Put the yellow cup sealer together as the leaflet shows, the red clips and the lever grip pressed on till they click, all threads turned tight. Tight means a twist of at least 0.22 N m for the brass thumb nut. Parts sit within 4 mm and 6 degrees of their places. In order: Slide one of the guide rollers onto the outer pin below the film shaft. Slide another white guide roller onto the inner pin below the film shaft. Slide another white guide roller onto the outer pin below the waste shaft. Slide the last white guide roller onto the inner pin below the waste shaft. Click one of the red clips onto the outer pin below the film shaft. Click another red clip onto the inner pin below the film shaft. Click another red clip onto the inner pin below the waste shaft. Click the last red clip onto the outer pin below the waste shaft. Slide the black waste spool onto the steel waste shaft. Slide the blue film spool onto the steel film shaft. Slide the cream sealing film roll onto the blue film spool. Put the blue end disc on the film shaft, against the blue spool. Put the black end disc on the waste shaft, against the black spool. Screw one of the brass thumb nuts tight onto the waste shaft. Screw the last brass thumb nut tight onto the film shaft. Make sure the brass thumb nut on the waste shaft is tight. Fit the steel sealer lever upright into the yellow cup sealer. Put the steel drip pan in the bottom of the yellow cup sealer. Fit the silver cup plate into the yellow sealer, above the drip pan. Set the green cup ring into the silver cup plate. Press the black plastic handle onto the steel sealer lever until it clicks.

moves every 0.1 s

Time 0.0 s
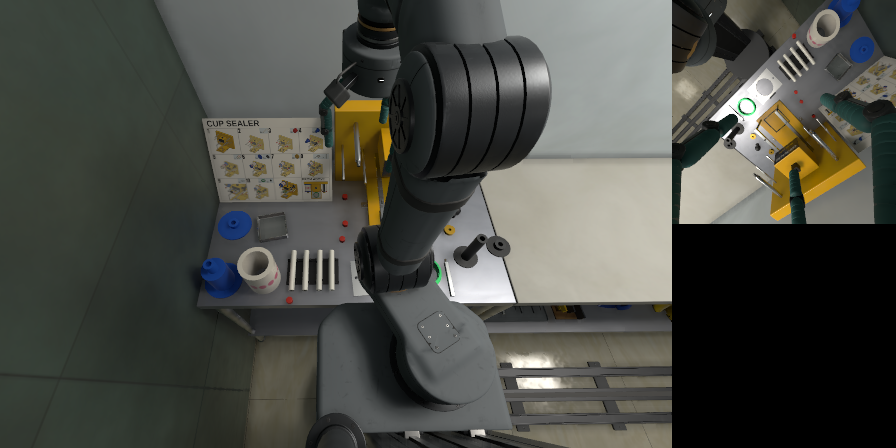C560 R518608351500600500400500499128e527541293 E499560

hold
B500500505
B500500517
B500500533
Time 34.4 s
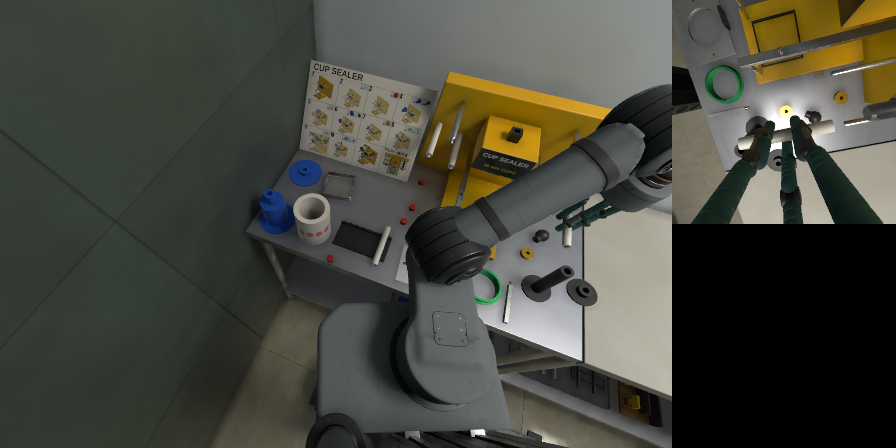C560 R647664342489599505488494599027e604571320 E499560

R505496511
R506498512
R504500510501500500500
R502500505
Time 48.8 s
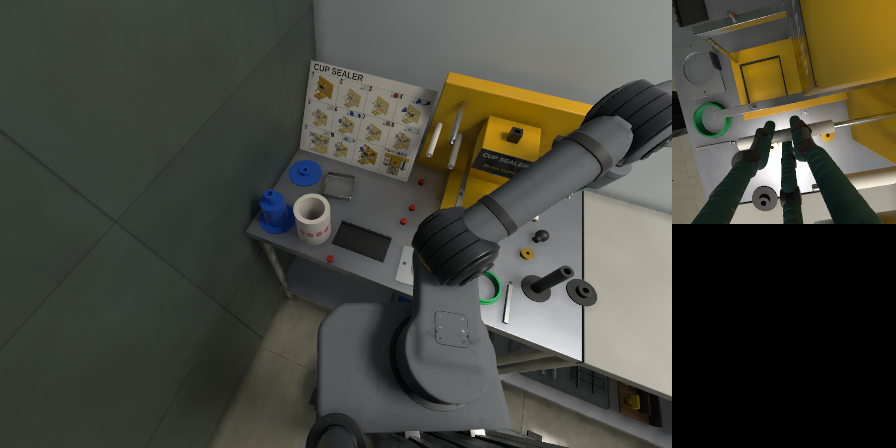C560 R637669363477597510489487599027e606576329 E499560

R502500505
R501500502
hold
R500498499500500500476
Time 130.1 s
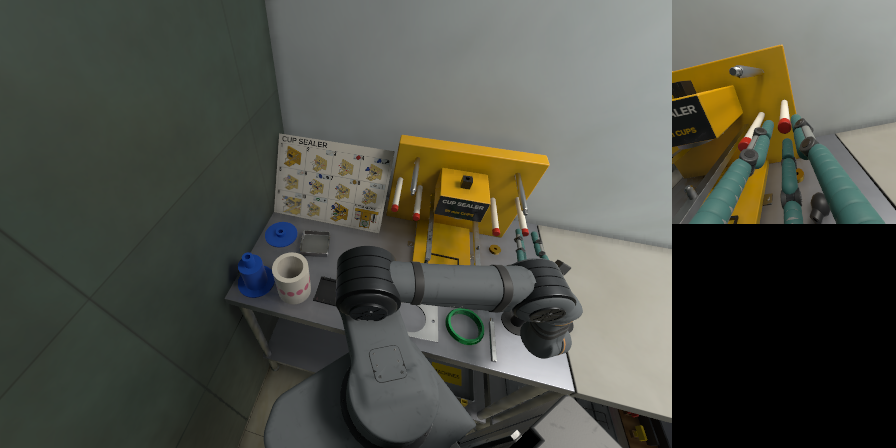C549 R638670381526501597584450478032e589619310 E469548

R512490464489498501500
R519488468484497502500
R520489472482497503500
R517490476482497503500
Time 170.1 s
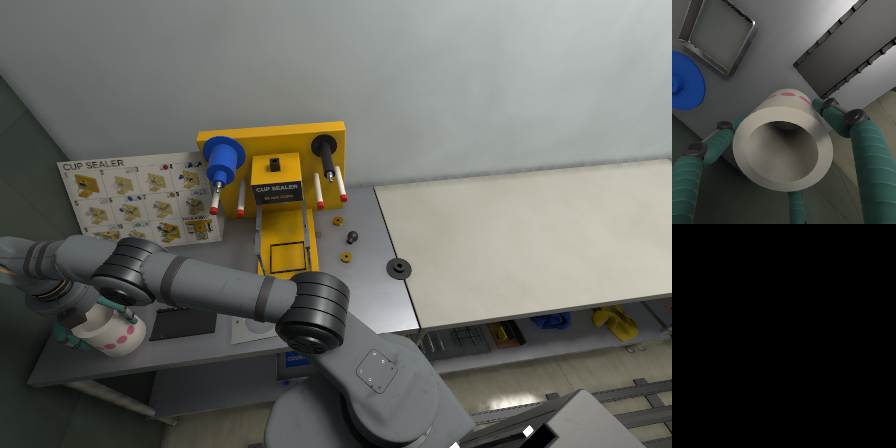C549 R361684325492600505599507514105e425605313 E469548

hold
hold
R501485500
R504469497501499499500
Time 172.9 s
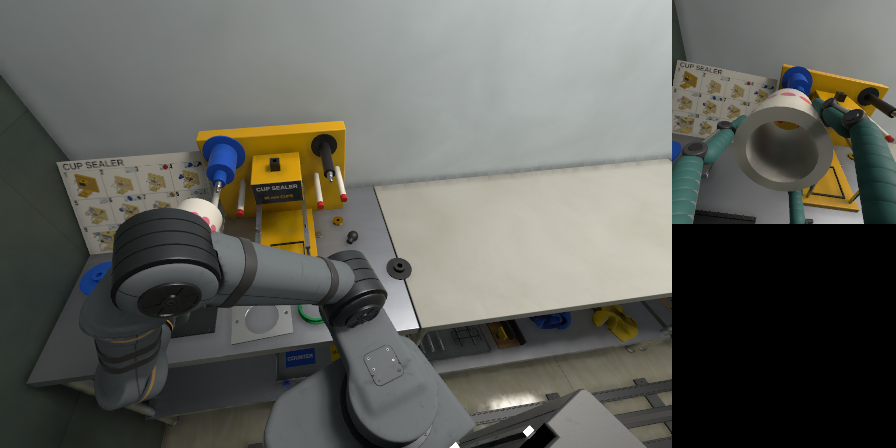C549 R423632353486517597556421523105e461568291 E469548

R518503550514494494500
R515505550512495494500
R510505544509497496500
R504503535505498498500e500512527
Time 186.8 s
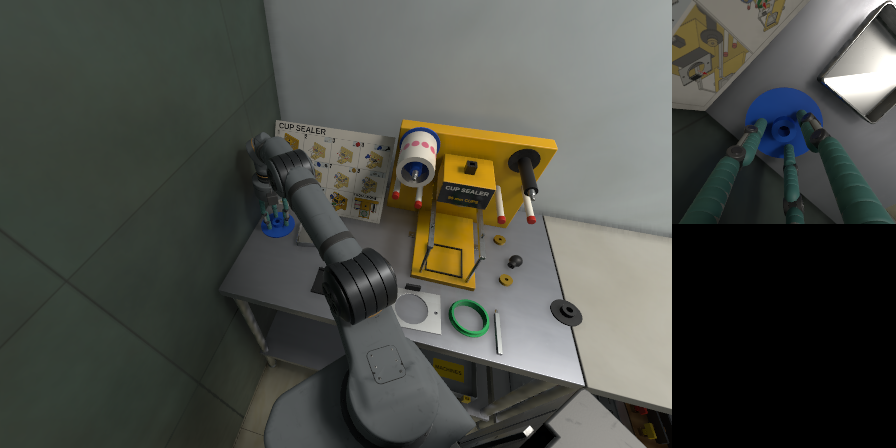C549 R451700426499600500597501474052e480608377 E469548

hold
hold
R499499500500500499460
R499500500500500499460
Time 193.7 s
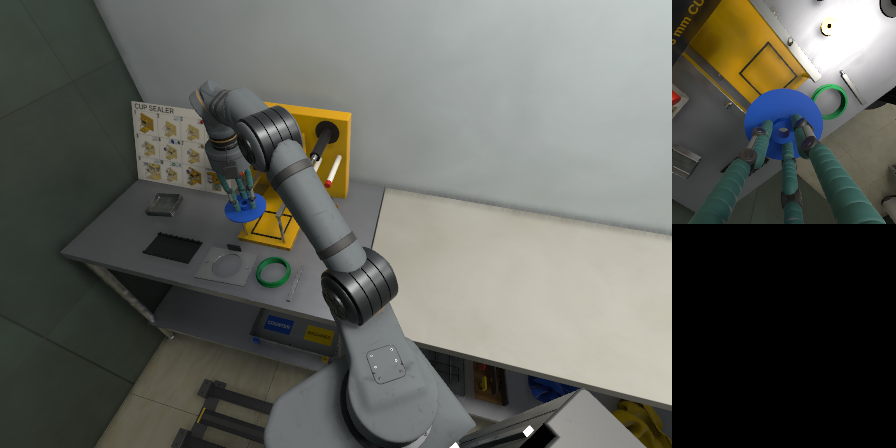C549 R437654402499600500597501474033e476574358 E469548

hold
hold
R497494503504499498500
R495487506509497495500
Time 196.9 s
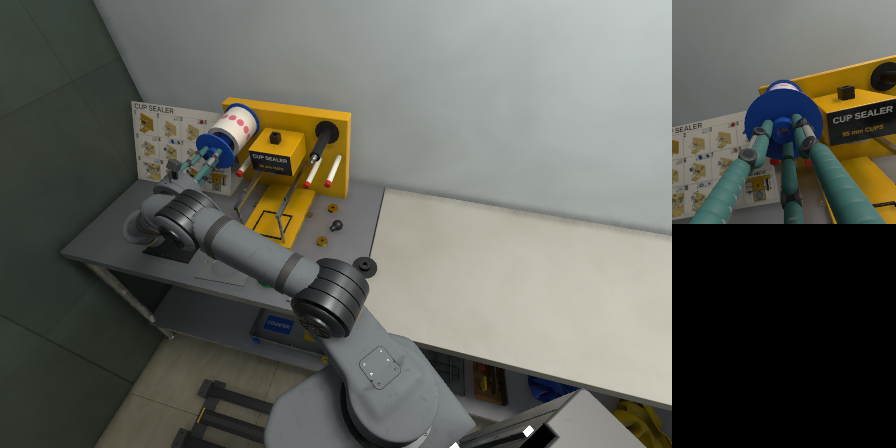C549 R412635433526500597585452478033e438604340 E469548

R500500500
hold
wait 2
R502498504500499500500
R504496508499499500500
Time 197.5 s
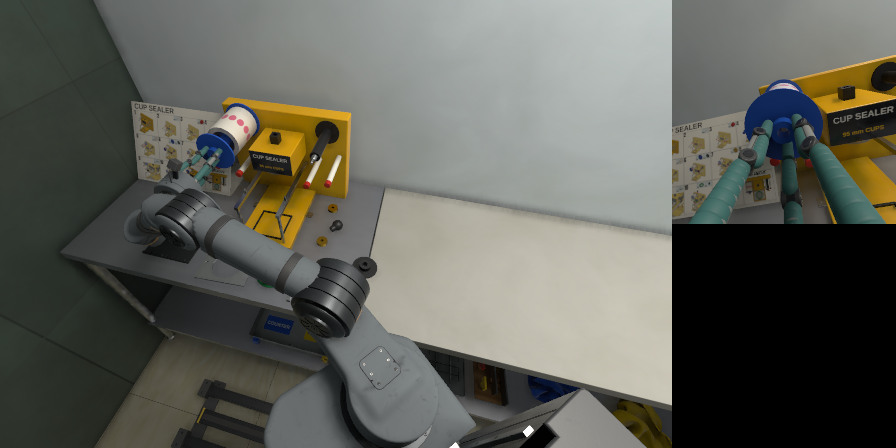C549 R412635433525500597585451478033e439604340 E469548

R505497512
R504498512
R503500511
R501500508
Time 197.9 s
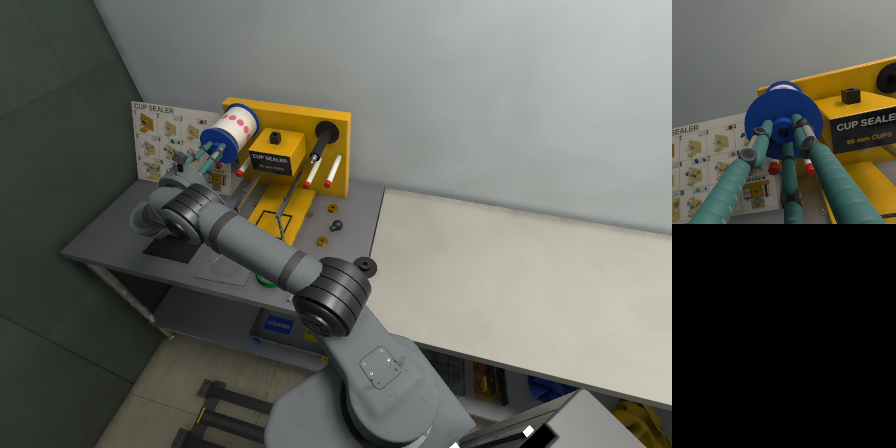C549 R414634438525501597585451479033e440604343 E469548

R501500505
hold
hold
hold
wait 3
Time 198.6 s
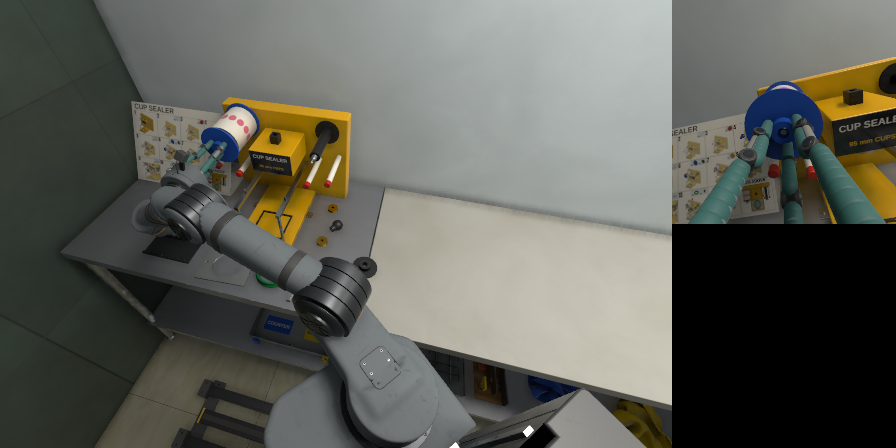C549 R414634439525501597585451479033e440604344 E469548

R501500504
R502500507
R502501509
R501500508
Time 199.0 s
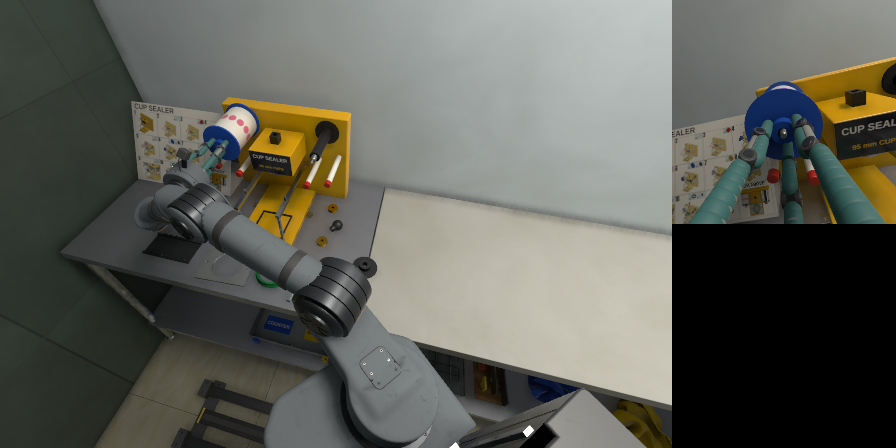C549 R415634442525501597585451479033e441605345 E469548

hold
R500500502
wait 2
R500501501500500500514
hold
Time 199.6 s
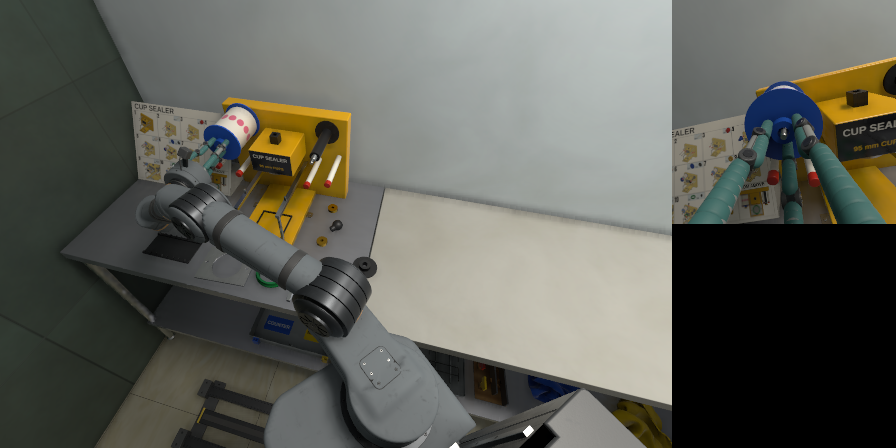C549 R415634443525501597585451479036e441606345 E469548

hold
hold
hold
hold
R498500493
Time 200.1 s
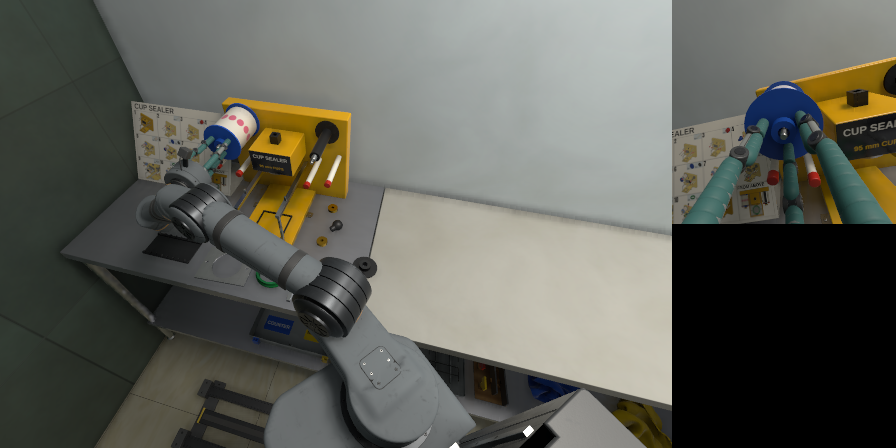C549 R415634443525501597585451479047e441606345 E469548

R494500479
R499497469498501501505e500481484
R513493466494503504500e509466484
R531491472490505508500e518456489
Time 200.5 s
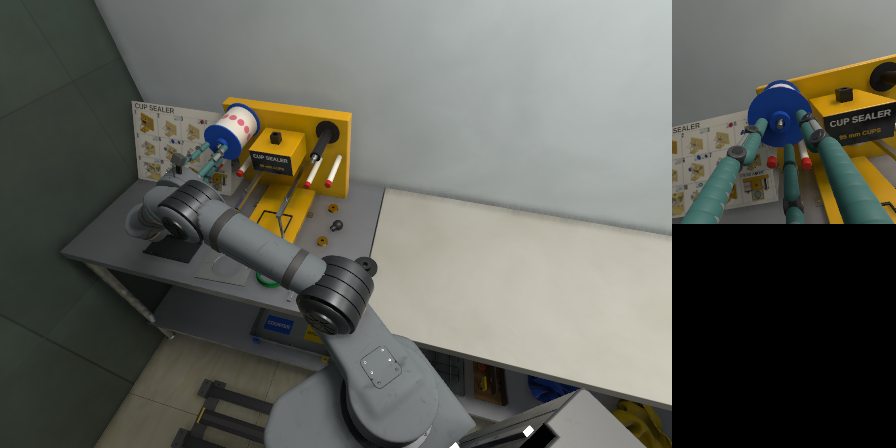C549 R416633432526505597586453480052e442597340 E469548

R540493478487507510500
R544497482486508510500
R543501482486507510500
R544503482485507510500
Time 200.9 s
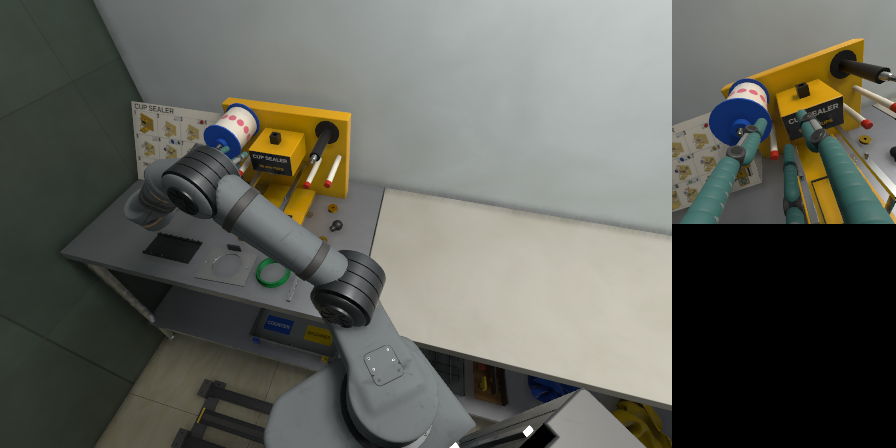C549 R433632423531527591590462481052e455578337 E469548

R545505482485508510500
R544508482485508511500
R543510482485508510500
R543512482485508510500
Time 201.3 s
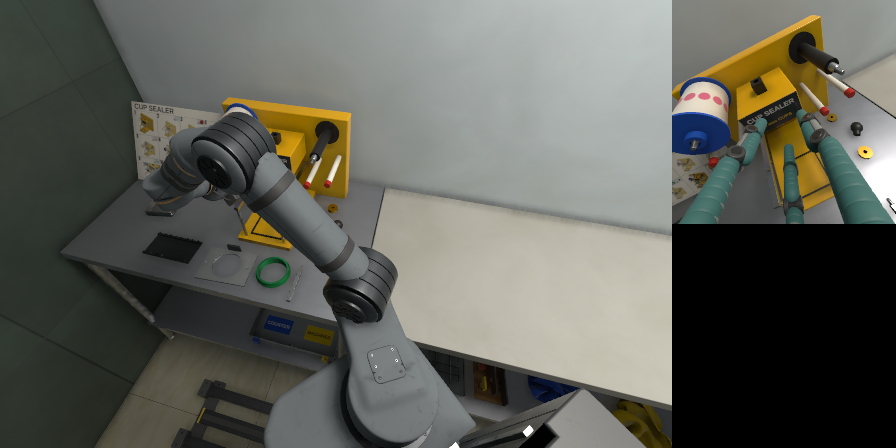C549 R452635415534551579593471478052e471564336 E469548

R543514482485507510500
R543516481486507510500
R543518481486507511500
R542520481485507511500
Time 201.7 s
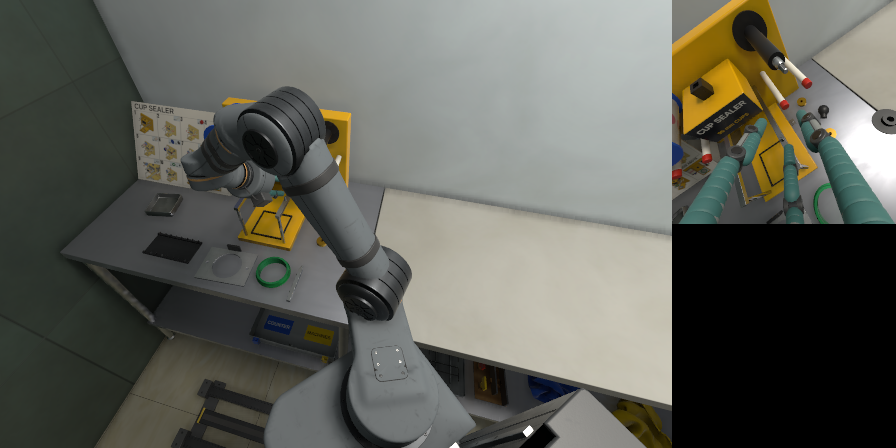C549 R471642406531570564595481474052e489556335 E469548

R542522481485507510500
R542524481485507510500
R541526481485507510500
R541527481486507510500
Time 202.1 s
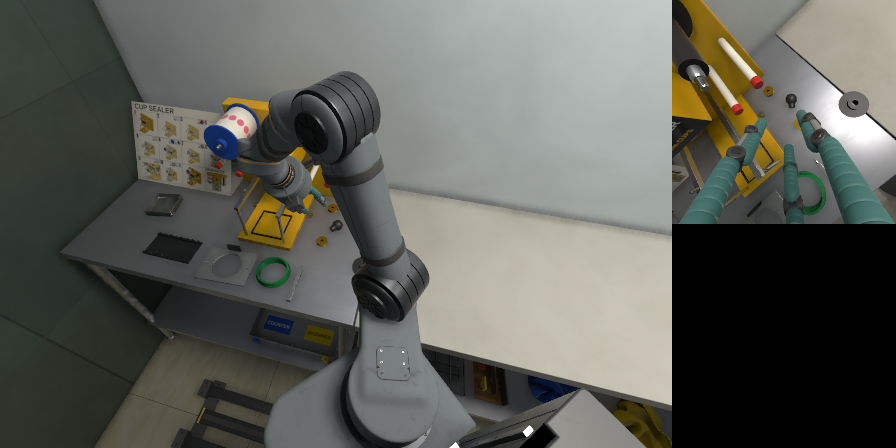C549 R489652398525586544594489468052e505552335 E469548

R541529481486506510500
R540530482486506510500
R539531482487506509500e531505512
R538533482487506509500
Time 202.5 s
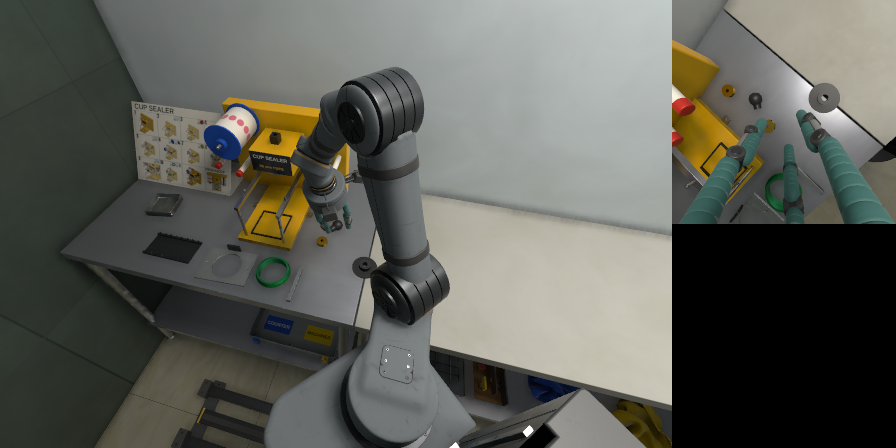C549 R506665390515596524592496461052e519552339 E469548

R536534482487506510500
R534535483488506509500
R532537484489505508500
R526535487491504507500
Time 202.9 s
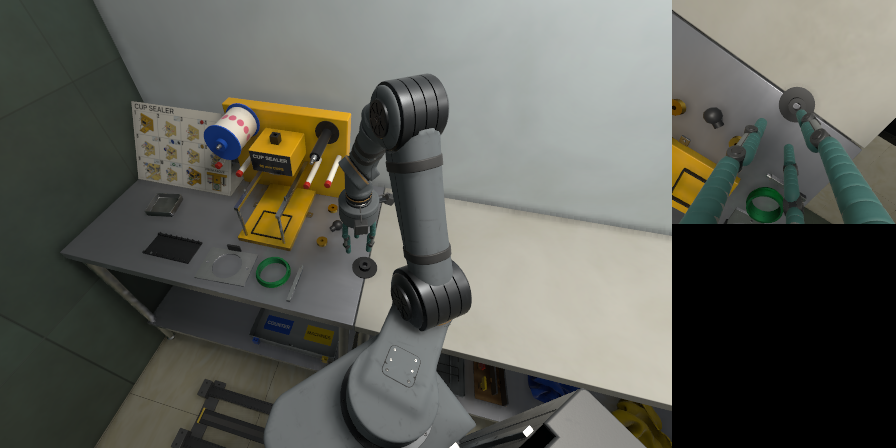C549 R521681383503600506588500453052e530558349 E469548

R516531492494502504500
R507524496497501502500
R501515499
R499507500
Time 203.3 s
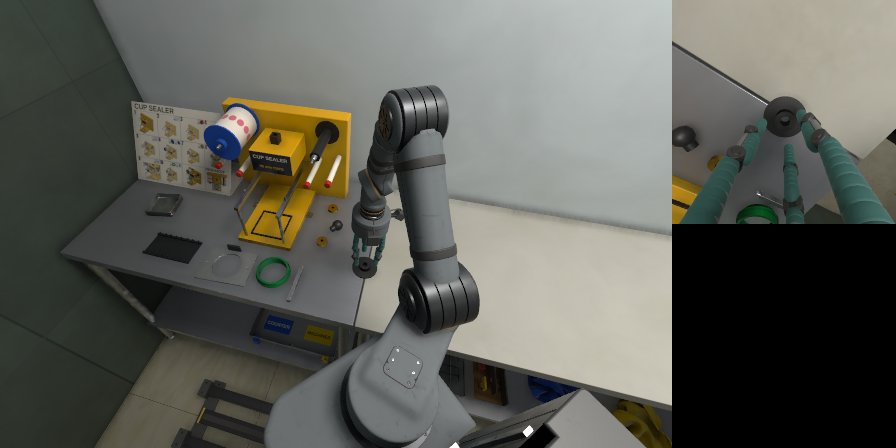C549 R526692381499600500587501451052e534565356 E469548

R499502500
hold
hold
R500500500
hold
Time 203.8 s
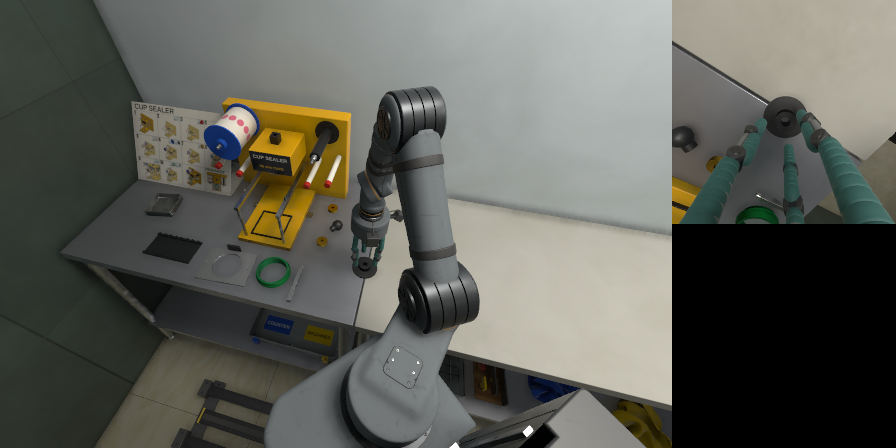C549 R526692381499600500587501451052e533565357 E469548

R501504499
R501512499500500499500
R501516499
R500515500
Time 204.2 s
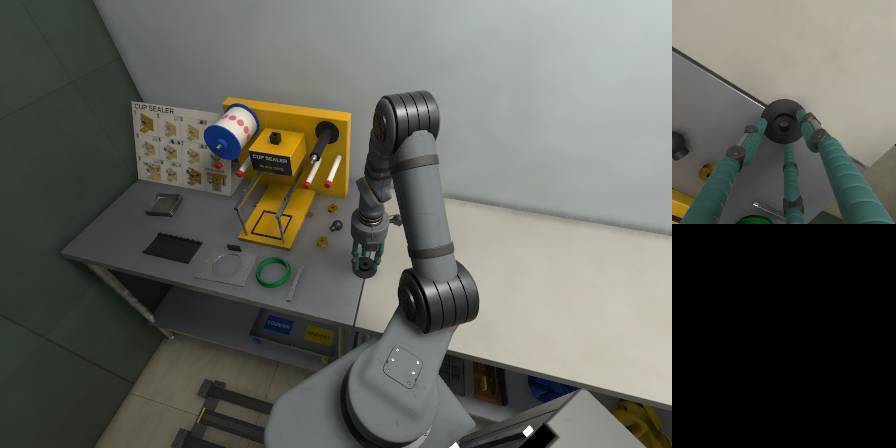C549 R526697380500600500587500451052e532568360 E469548

R500512500
R500509500
R500505500
hold
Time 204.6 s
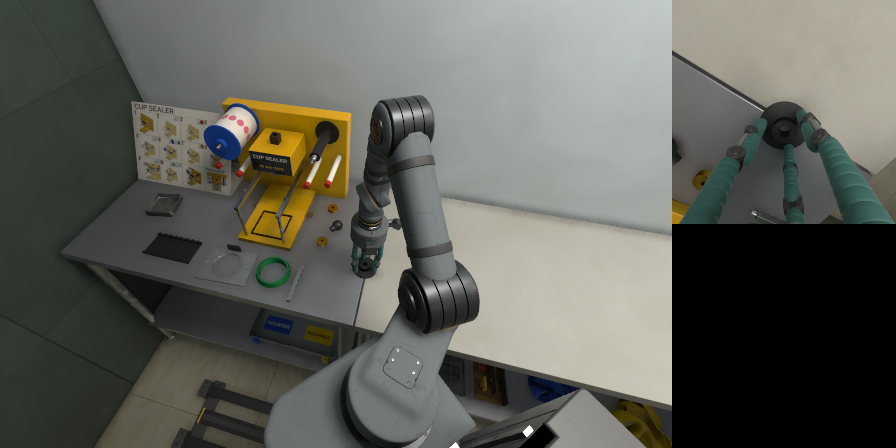C549 R526700380500600500587500451052e532571362 E469548

hold
R500500500500500500460
R500500500500500500460
R500500500500500500460
R500500500500500500460
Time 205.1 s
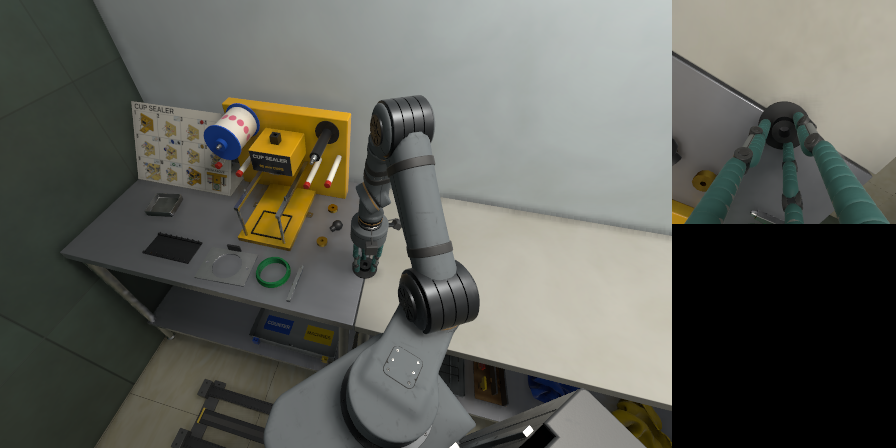C549 R526700380500600500587500451037e532571362 E469548

R500500500500500500460
hold
hold
hold
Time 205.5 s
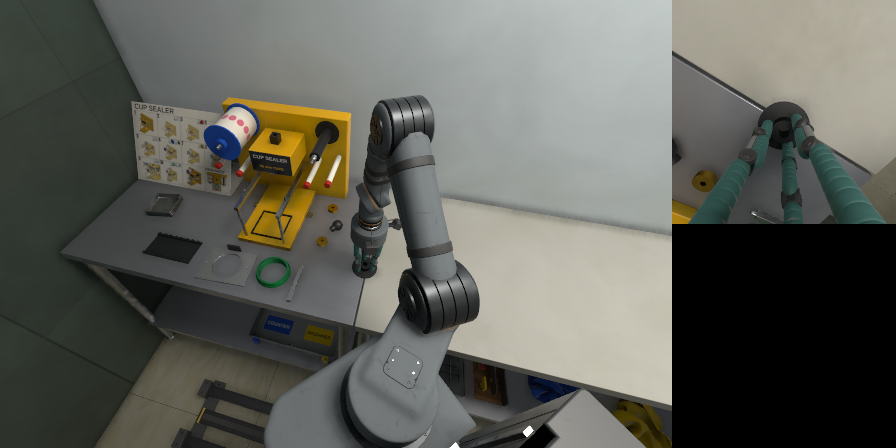C549 R526700380500600500587500451033e532571362 E469548

hold
hold
R500485500
R500469500501500500500
R497457502504499498500
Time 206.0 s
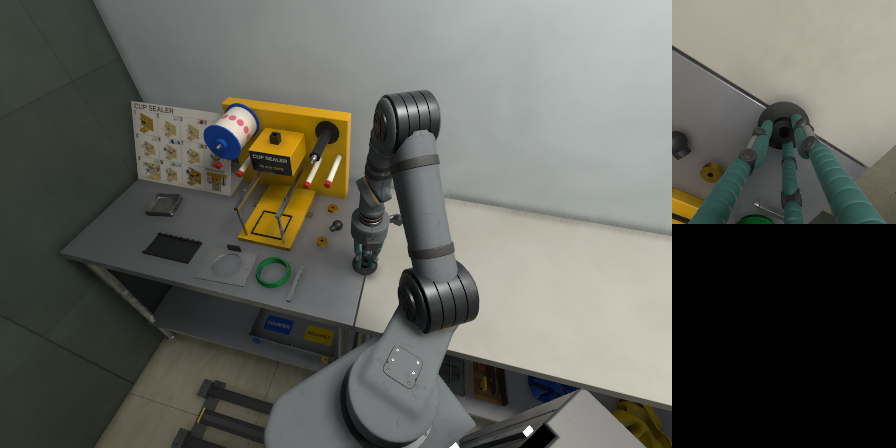C549 R526694380500600501587501451033e533566358 E469548

R493452505507498495500
R488452509510497493500
R484454511513496491500
R483457511515496491500
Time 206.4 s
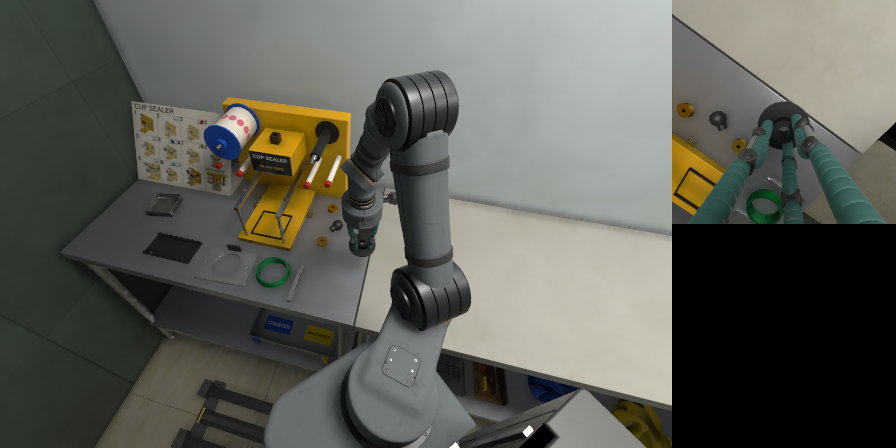C549 R521673384508598516589500455033e529553341 E469548

R483460512515496491500
R483464512515496491500
R483466513516495490500
R483467513516495490500
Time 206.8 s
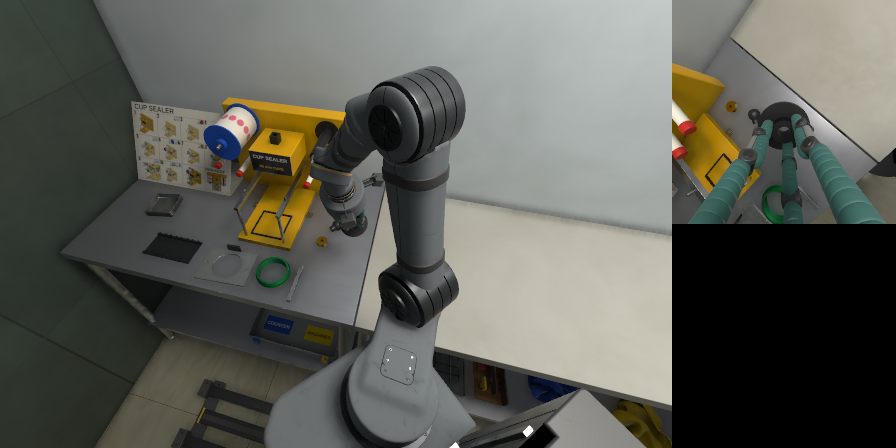C549 R514657388519590539592497461033e526548328 E469548

R483469512516496491500
R482472512516496491500
R482474512516495491500
R482477512516495491500
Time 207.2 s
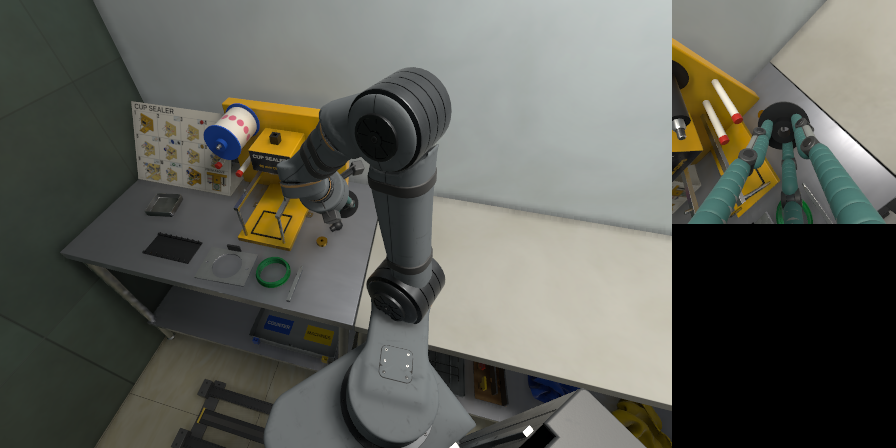C549 R507645394527576560594494466033e520547324 E469548

R482479512516495491500
R482481512516495491500e475508504
R482484511516496491500e473512505
R483487511516496491500
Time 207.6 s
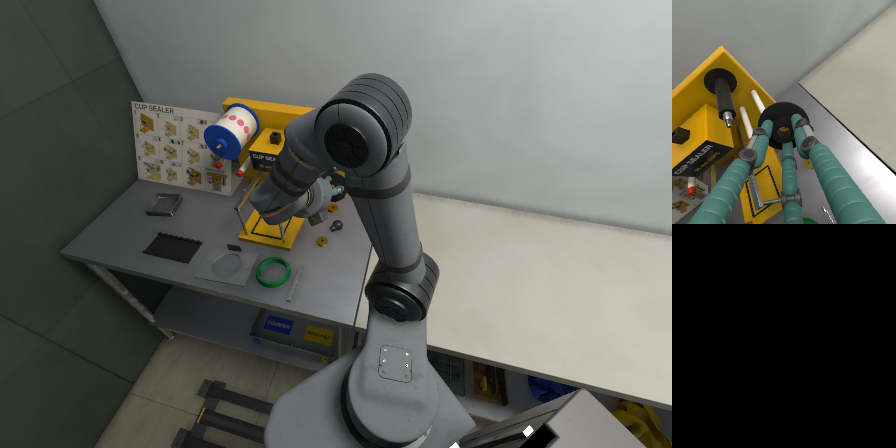C549 R500636399531555577595488470033e510550326 E469548

R483488511516495491500
R482491510516495491500
R482493510516495491500
R482496510515495491500
